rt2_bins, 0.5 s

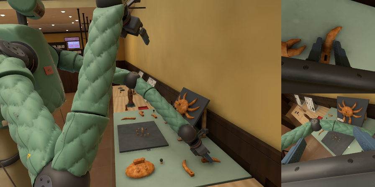R 586 -232 1519, 36 82 -45, 79 -52 -32, 110. L 953 -181 878, 60 4 -80, 6 -100 0, 29. Camera 527 -973 1469, 9 97 -24, 99 -11 -6

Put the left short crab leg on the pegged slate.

0 128 128 128 128 128 128 0 127 129 130 128 128 128 195
